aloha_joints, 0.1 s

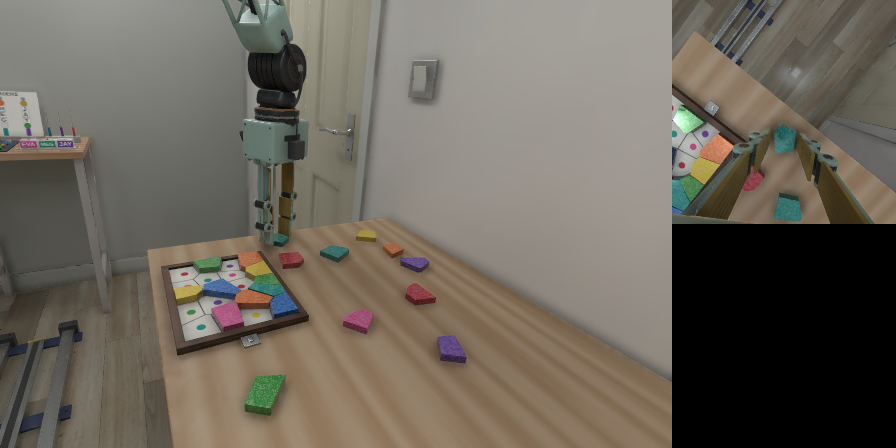R joints -32 51 95 0 34 -88, 733 446 33, 0 0 -100, 86 51 0, 53. Torso joints 154. Camera 470 -277 356, 47 81 -37, 88 -48 7
[-0.566, 0.888, 1.661, -0.001, 0.592, -1.543, 0.30, 0.154]

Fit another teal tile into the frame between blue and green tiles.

[-0.566, 0.891, 1.663, -0.001, 0.586, -1.543, 0.30, 0.154]
